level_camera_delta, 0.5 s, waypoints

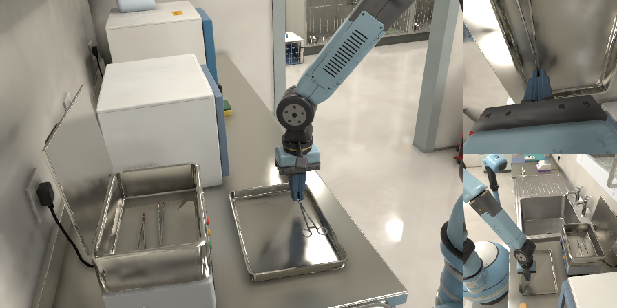R 117 575 840, 0 100 0, -99 0 -14, 3. Camera 623, -3 48 88, 100 7 0

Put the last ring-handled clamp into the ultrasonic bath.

R397348447500501500497
